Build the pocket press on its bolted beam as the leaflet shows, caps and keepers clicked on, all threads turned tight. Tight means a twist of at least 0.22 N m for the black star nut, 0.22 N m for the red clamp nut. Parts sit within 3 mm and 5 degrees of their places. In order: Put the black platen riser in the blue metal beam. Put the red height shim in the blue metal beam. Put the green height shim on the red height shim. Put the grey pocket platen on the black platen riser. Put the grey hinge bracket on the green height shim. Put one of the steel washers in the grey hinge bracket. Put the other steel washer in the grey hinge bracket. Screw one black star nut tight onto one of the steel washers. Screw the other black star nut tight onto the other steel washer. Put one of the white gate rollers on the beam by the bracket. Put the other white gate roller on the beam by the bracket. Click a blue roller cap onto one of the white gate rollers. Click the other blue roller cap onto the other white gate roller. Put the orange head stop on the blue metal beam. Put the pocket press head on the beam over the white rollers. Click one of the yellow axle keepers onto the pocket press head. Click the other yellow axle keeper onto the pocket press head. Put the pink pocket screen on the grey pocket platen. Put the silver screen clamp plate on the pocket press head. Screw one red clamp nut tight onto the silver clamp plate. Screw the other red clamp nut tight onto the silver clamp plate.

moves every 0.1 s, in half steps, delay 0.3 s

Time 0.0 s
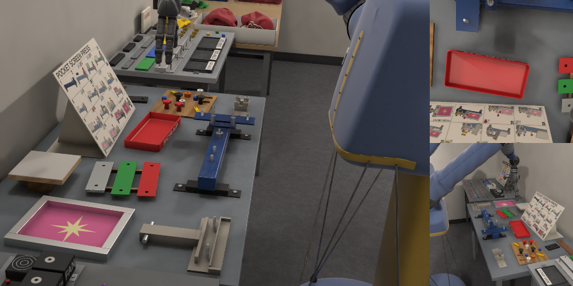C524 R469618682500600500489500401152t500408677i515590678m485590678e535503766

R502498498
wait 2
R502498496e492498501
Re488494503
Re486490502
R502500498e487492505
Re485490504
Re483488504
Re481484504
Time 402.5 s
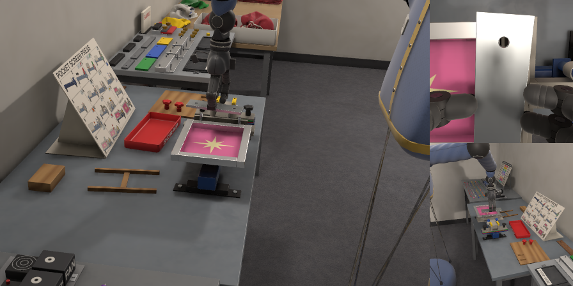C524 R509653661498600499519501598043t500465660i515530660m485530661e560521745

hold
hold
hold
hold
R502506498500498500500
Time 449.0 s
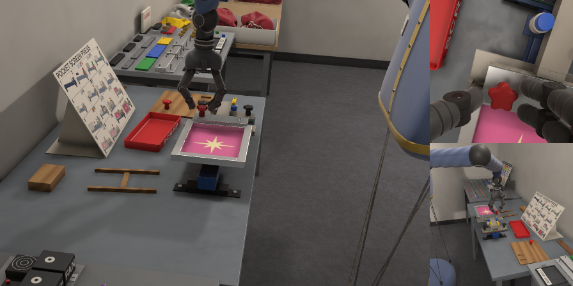C524 R496654664501600500599499517037t500470676i515529678m485529678e557531744

R502496496500400500500e500490500
R504496496500400500500
R502496496500400500500e498484496
R504500496500414500500
R502502498500452500500
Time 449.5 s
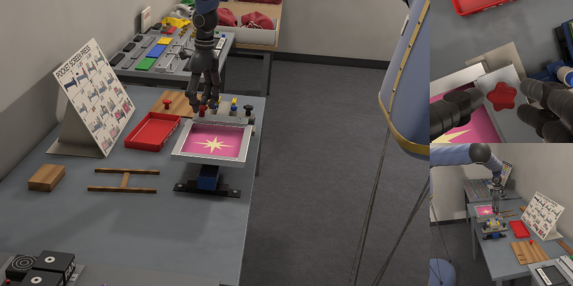C524 R497654664501600500547500588037t500470676i515529678m485529678e557527743

R502506498t500504500i500495500m500495500
hold
Rt500504500i500495500m500495500
Rt500504500i500495500m500495500
Rt500504500i500495500m500495500
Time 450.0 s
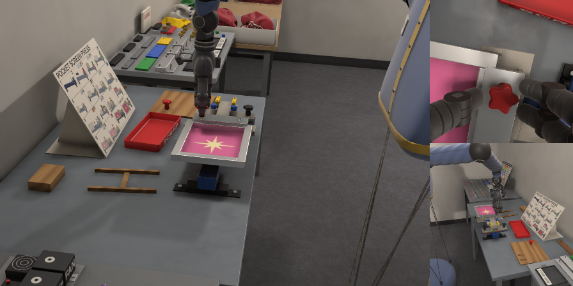C524 R497655664501600500500500600033t500472676i515527678m485527678e556525742

Rt500504500i500495500m500495500
R502498498t500499500i500495500m500499500
Rt500508498i500494498m500494498
Rt500519493i500487495m500486495
Rt500529487i500480491m500479491
Ri500480491m500479491
Rt500528487i500479491m500478491
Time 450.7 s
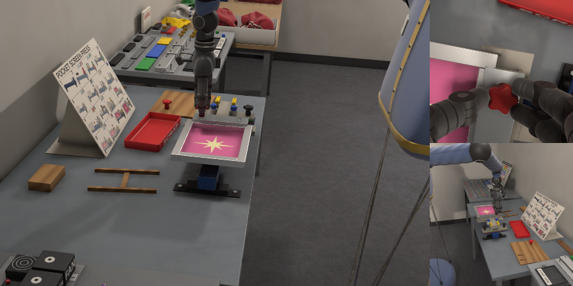C524 R497655664501600500501500600022t500476677i515520678m485520678e556525742

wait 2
R502496498500538500500
R500496498500578500500e505516509
R500496498500598500500
R500496498500598500500e504512504
R500496500500598500500
R502496500500598500500
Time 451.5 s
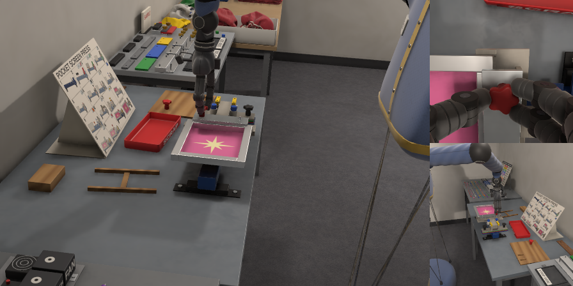C524 R497655664501600500527500596019t500478676i515519678m485519677e556527743

R502496500502598500500e503516506
R502496500502598500500
R502496498500598500500
R502496500500600500500e505518507
R502496500500598500500
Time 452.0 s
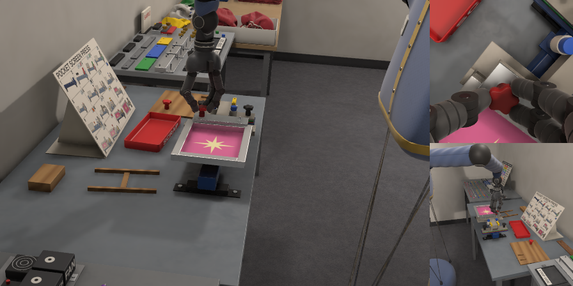C524 R497655664501600500592500539019t500478676i515519678m485519677e557530744

R502496498502598500500e502508502
R502496498502598500500
R502496498500598500500
R502496498500598500500e505512507
R504496498500598500500
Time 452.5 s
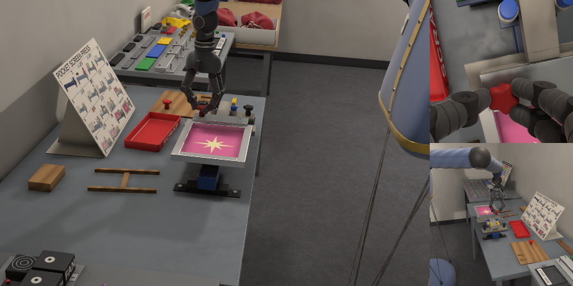C524 R497656665500600500588500453019t500478676i515519678m485519677e558534745

R502496498502598500500
R504496498500600500500e504514504
R504496498500598500500
R502496496500598500500
R502496496500598500500e502512500
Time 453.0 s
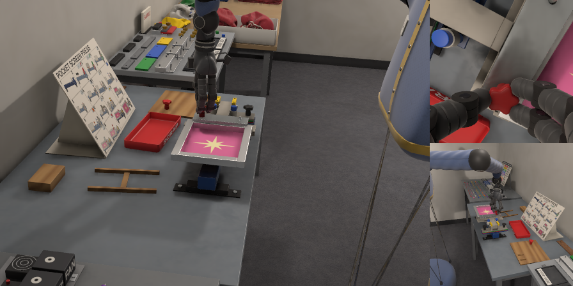C524 R497656665500600500519500402019t500478676i515519678m485519677e558537746

R502496496500598500500
R502496496500592500500
R502496498500560498500
R502496498
R502496498502504500500
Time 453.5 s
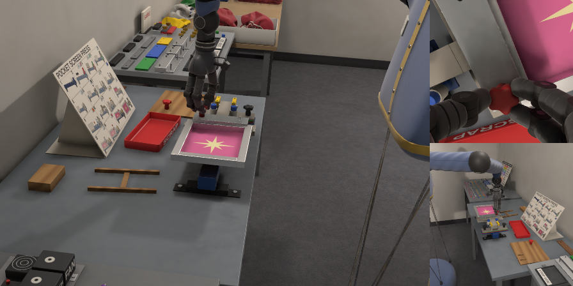C524 R497656665500600500436500423019t500478676i515519678m485519677e559539746

hold
hold
R502496496500534500500e496460496
R502496496500568500500e491440487
R502496496500584500500
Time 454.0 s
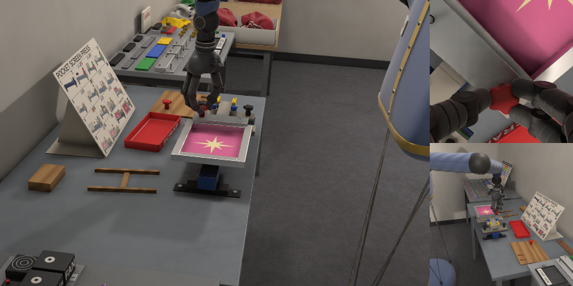C524 R497656665501600501418501443019t500478676i515519678m485519677e559541746

R502496496500586500500e502500500
R502496496500586500500
R502496496500580500500
R502496496500550500500
R502496496500520500500
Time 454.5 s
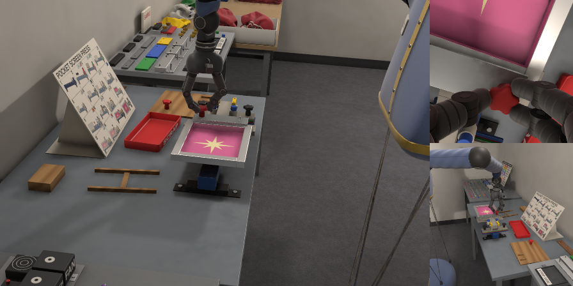C524 R497656664501600500400501494019t500478676i515519678m485519677e558534745

hold
hold
Rt500521491i500484494m500484494
Rt500507497i500494498m500494498
Rt500499500i500501500m500501500
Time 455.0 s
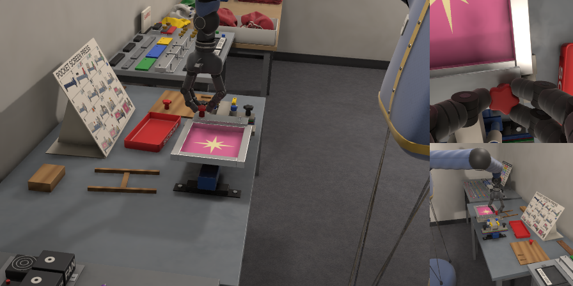C524 R497656664501600500405500532019t500478676i515519678m485519678e558535745

Rt500498500i500502500m500502500
Rt500497500i500503500m500503500
Rt500496500i500504500m500504500
Rt500494500i500508500m500507500
Rt500496500i500506500
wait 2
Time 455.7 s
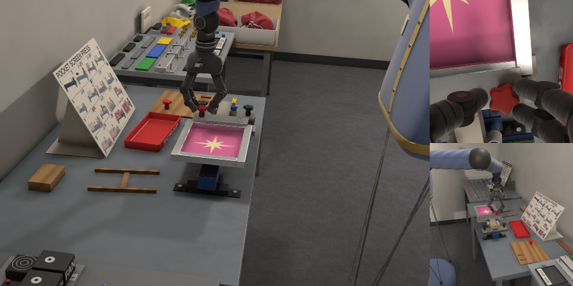C524 R497655664501600500405501532028t500473676i515524678m485524678e558535745

R502496498500492500500
R502492498500458500500e500488498
R502488500500424500500e502484500
R502490498500404500500e500486498
R502494500500400500500e500492498
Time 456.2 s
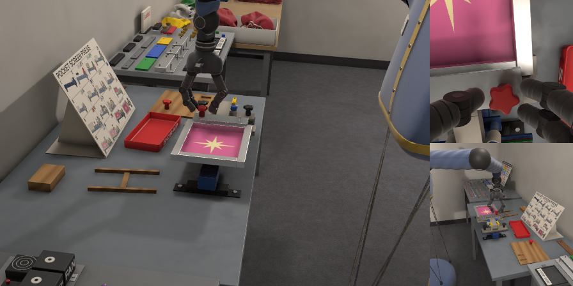C524 R497655664501600500404501527036t500470676i515529678m485529678e558535745

R500496500500400500500
R500496500500400500500e500490498
R502498500500398500500
R500496498500398500500e500488498
R500496498500400500500
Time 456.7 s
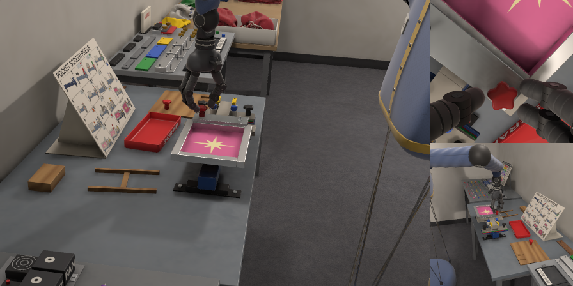C524 R497654665501600500417501444037t500470676i515529678m485529678e558531745

R500498498500400500500e498490498
R500498498500400500500
R500496498500400502500e500484496
R500498496500400502500
R500496496500400500500
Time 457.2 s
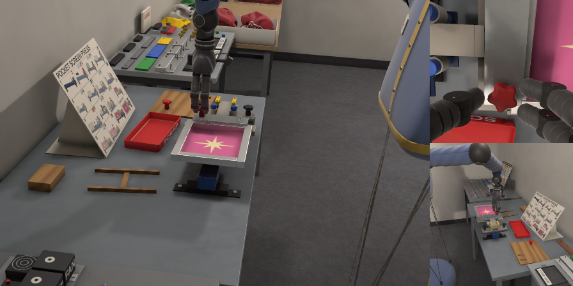C524 R497654665501600500494500400037t500470676i515529678m485529678e557528744

R502496496500400500500e498488496
R500496496500398500500
R500496496500400502500
R502498496500400500500e498492498
R502498498500400500500
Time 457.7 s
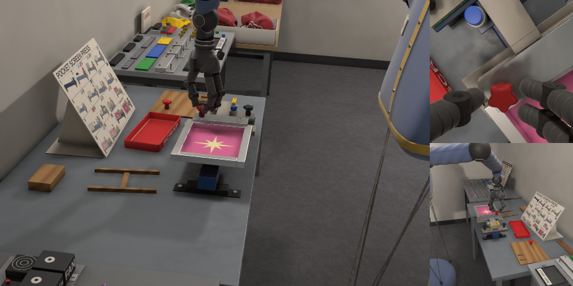C524 R497654665500600500575500434037t500470676i515529678m485529678e557524742

R500496496500400500500e497484494
R500500496500414500500
R500502496500452502500
R502506496t500504500i500495500m500495500
R504502498500498500500
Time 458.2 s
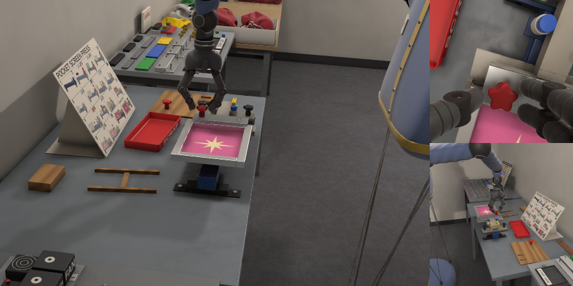C524 R496654664501600500598499519037t500470676i515529678m485529678e556520741

R502498498t500504500
Rt500504500i500495500m500495500
Rt500504500i500495500m500495500
Rt500504500i500495500m500495500
Rt500499500i500501500m500495500
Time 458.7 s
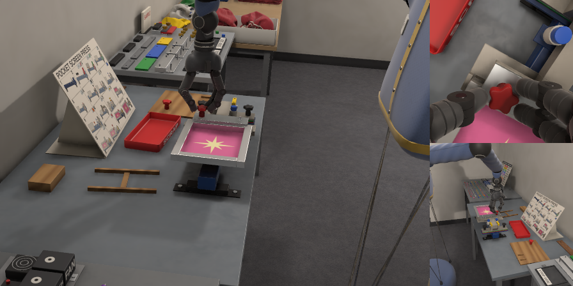C524 R496655664501600500595500532028t500474676i515524678m485525678e555520740

Rt500507498i500494498m500494498
Rt500518493i500485495m500487495
Rt500524490i500482493m500483493
Rt500519492i500485495m500486495
Rt500519492i500485494m500485494
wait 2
R502496498500540500500e504506504
R502496498500578500500
R502496500500594500500
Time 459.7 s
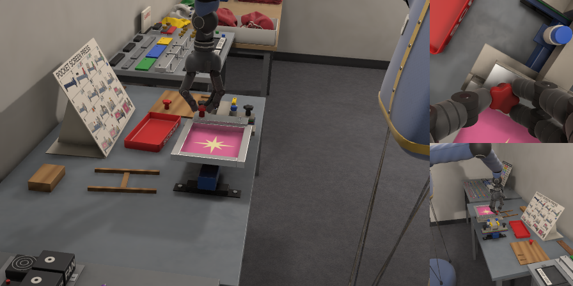C524 R496655664501600500595499532019t500478676i515520678m485520678e555520740

R502496500502596500500e505520511
R502496498502598500500t500522491i500483494m500483494
R502496498500592500500t500525489i500481493m500481492e503516506
R502496498500560500500t500527487i500479492m500479491
hold
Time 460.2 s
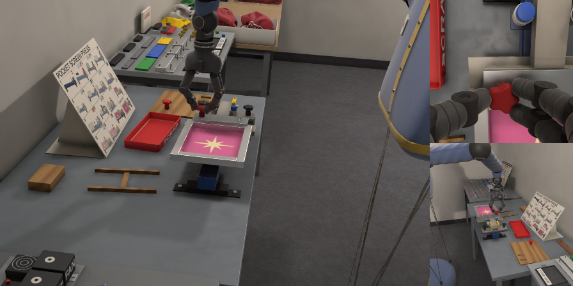C524 R496656665500600500596500471019t500478676i515520677m485520678e556523741

hold
hold
R504496498500534500500
R504496498500560500500e505510507
R504496498500548500500
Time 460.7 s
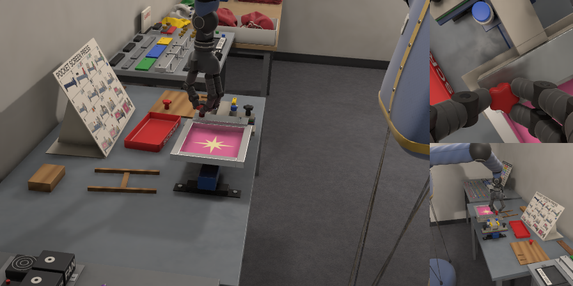C524 R496656665501600500575500434019t500478676i515519677m485520677e556524742

hold
R502496496
hold
hold
R502496496500486500500
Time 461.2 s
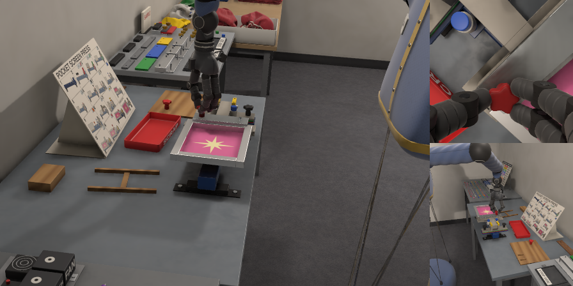C524 R497656665501600500555500417019t500478676i515519677m485520678e556525743

R502496496500472500500t500521492i500485495m500483494
R502496496500478502500t500507497i500495498m500494498
Rt500499500i500501500m500501500
Rt500498500i500501500m500503500
Rt500497500i500503500m500504500
Rt500497500i500504500m500505500
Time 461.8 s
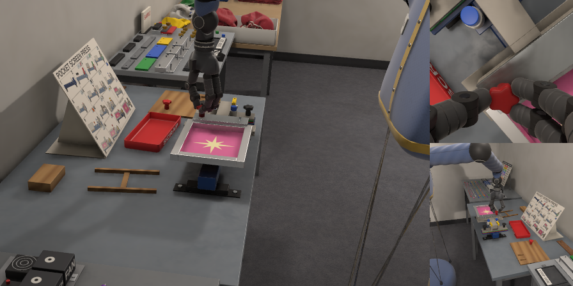C524 R497656665500600500566500425020t500478676i515520678m485520678e556525743

Rt500493500i500509500m500508500
Rt500495500m500506500
Ri500505500
hold
hold
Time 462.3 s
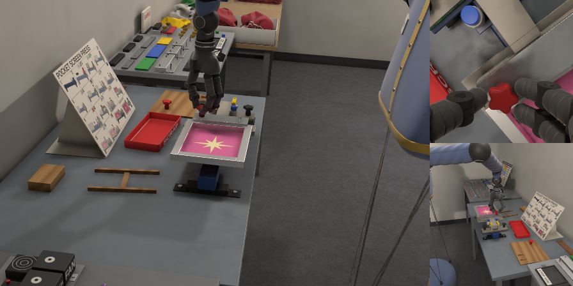C524 R497655665500600500566500425031t500472676i515525678m485526678e557525743

hold
R502484498t500502500i500498500m500499500
R500468502500498500500t500509498i500493499m500494499
R494450519500492500500t500503499i500497499m500497499
R485444543502486500500t500510497i500491498m500491498e531470515
R472460575502474500500t500496502i500503501m500502501e538478522
R461480600500464500500e541492527
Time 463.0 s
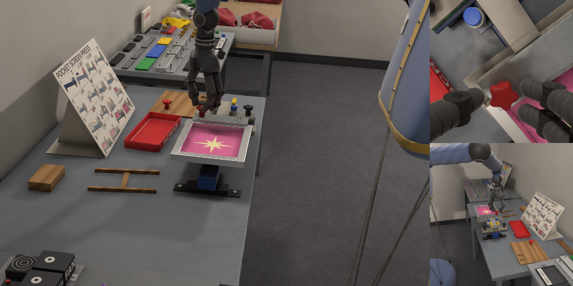C524 R496653665500600500567500426034t500472676i515528678m485528678e558524743

R456494614500458500500i500505501
R455498616502458500500
R455498616502458500500t500499500
R456496614502458500500e519500512
R456494614502458502500e510498505
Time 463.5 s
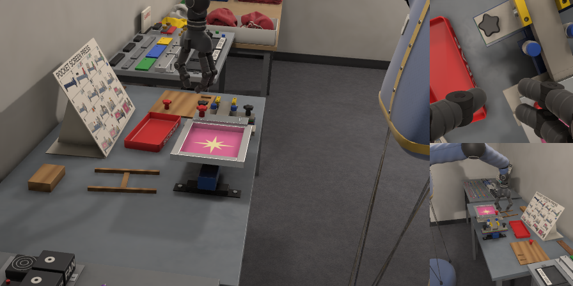C524 R488645686500600499583500445033t500471677i515528678m485527678e567520749

R456494614502458502500e504500502
R455496616502458502500e500510502
R455500616502458502500e496526504
R458508610502458502500
R463518601504458502500
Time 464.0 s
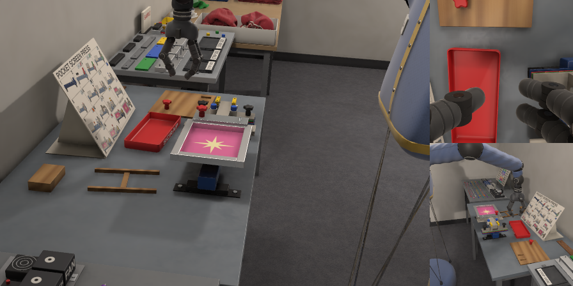C524 R476645717501600499598499480035t500471677i515528678m485528678e572520752

R470532577504466502500e473538491
R478542554504476502500e478550496
R488554535e477546493
R492558521e477542491
R495562510e482556496
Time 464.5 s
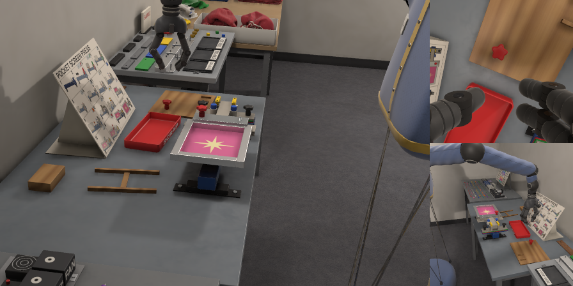C524 R466649744500600499599500516035t500471677i515528678m485528678e569525751

R500562502e488558499
R504564500e486552497
R502562498e483544492
R500550496e485534492
R502536496e487528493
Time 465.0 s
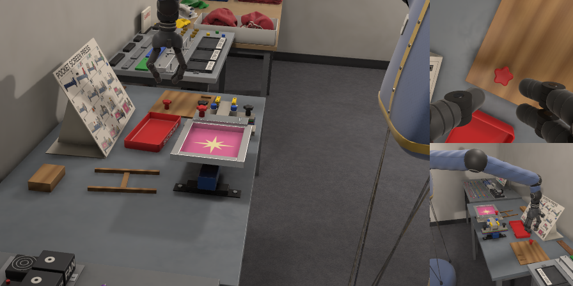C524 R463665751500600500598500521035t500471677i515528678m485528678e565537751

R502516498e490514495
Re492512495
hold
hold
hold
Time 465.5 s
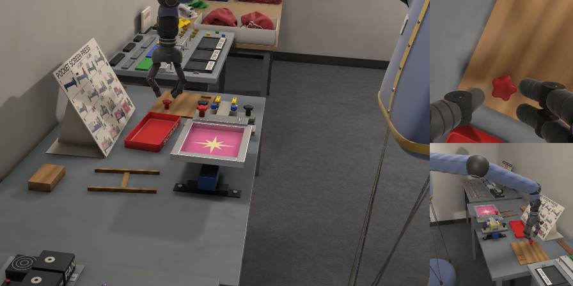C524 R463678751500600500598500521035t500471677i515528678m485528678e563543750

hold
R502506496500498500500
R502516496
R502524498
R500526498
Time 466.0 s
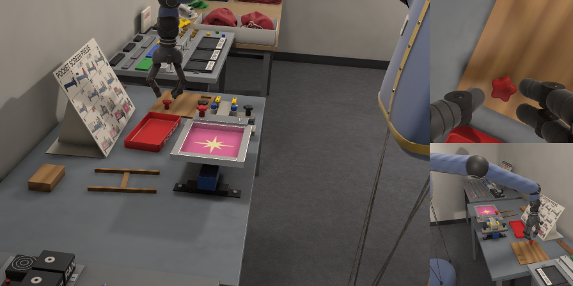C524 R463678751500600500598500521035t500471677i515528678m485528678e563544750

R500522498
R502514496
R502504496
hold
hold
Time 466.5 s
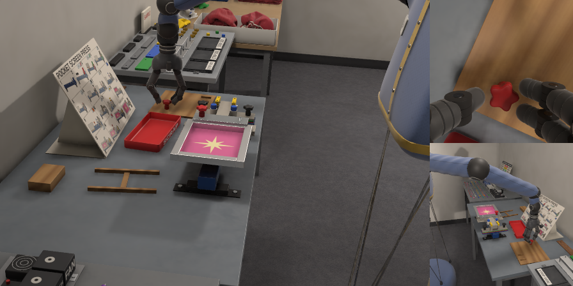C524 R463684751500600500598500522035t500471677i515528678m485528678e561547749

Rt500506500i500495500m500495500
hold
Rt500506500m500495500
Rt500506500i500495500m500495500
Rt500506500m500495500
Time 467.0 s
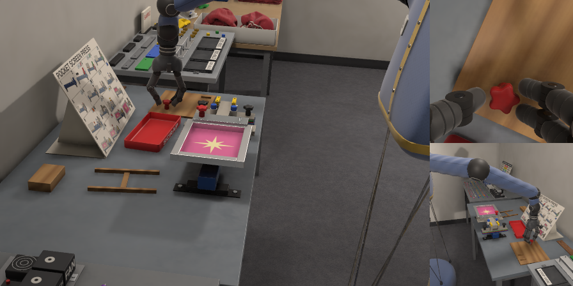C524 R463685750500600500598500522030t500473677i515526678m485526678e561548749

Rt500500499i500501500m500499500
Rt500508497i500495498m500495498
Rt500515494i500489496m500489496
Rt500518493i500486495m500487495
Rt500513495i500489497m500490497
Rt500513495m500489496
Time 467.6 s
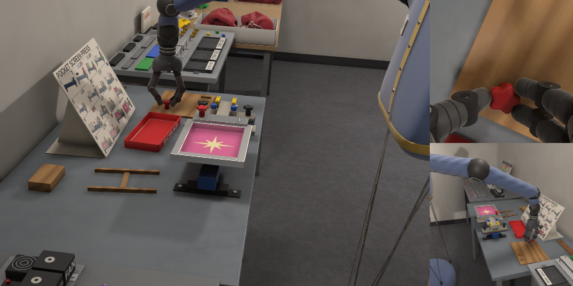C524 R463685750500600500598500522023t500478677i515523678m485522678e561548749

hold
hold
R502482498
R502462496
R505436492
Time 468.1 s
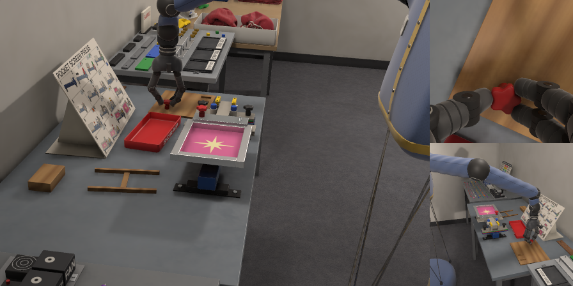C524 R463685750500600500598500522020t500479676i515523678m485521678e561548749

R512416485500496500500e513464507
R526410469500484500500e523456513
R538416448500468500500t500514495i500488496m500488496e525456513
R552434427500452498500t500516494i500486496m500487496e533460516
R562450410500440498500t500517493i500485495m500485495
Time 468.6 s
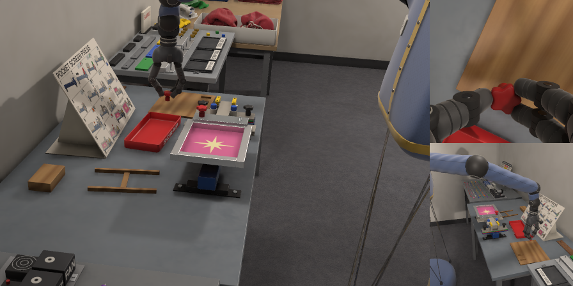C524 R464674749499600500597501523020t500479676i515523678m485521678e565542751

R571464399498434498500t500518492i500484494
R574470395498432498500
R576472394498432498500
R576472392500432498500e517478506
R576472392500432498500e510478501
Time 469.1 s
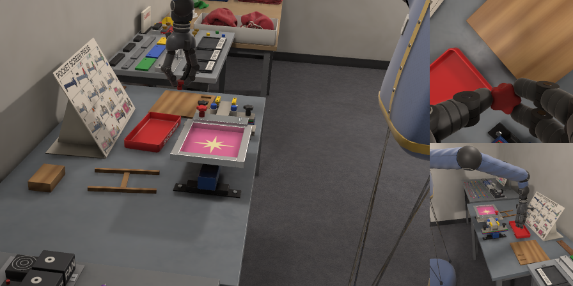C524 R477659730499600500578501562020t500480676i515522678m485521678e576531756

R576470390498432498500e508480501
R576472392498432498500e502484498
R576472392498432498500e495482493
R576472392498432498500
R576472392498432498500
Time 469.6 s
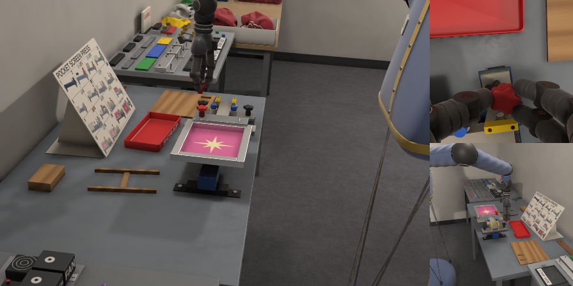C524 R497651703499600500529500596019t500480676i515522678m485521678e581526758

R574472391498434498500
R571472397498436498500e468478476
R562476410498444498500e469476474
R550484429498456498500
R533502453498472498500
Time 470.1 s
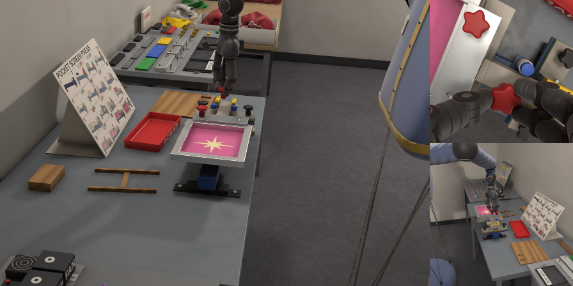C524 R516645676499600500469500595019t500480676i515522678m485521678e578520755

R517512476498486498500
R507512489
hold
hold
hold
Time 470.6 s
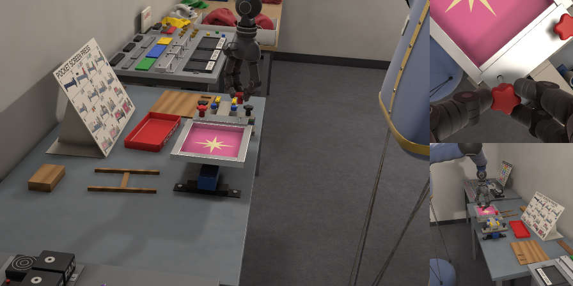C524 R527643660500600500439500579019t500480676i515522678m485521678e570516750

R502510496502500500500
R504526496504500502500
R504536496506500503500
R506534497
R504524496
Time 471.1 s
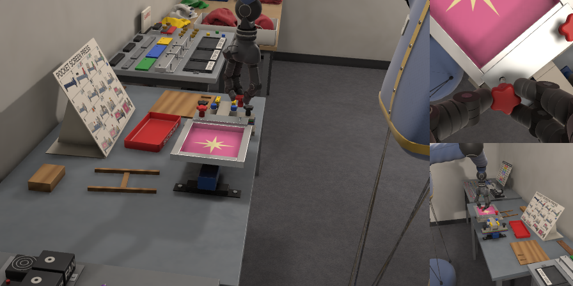C524 R527645660500600500439500579019t500480676i515522678m485521678e569517749

R504516496502500502500
R502512498e496506498
R502512498
R500506496
hold
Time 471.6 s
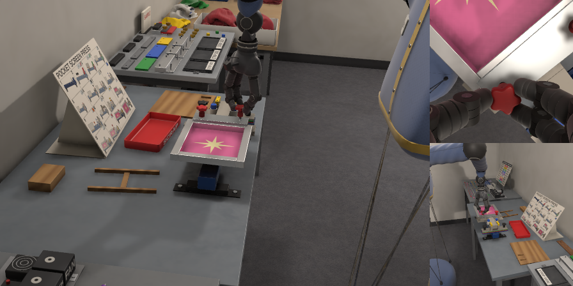C524 R527653660499600503439497579019t500480676i515522678m485521678e565522748

R502498498
hold
hold
R498496498496538498500t500524489i500479492m500479492
R498494498494578495500t500526488i500478491m500478491e515510512
R498496498496596498500
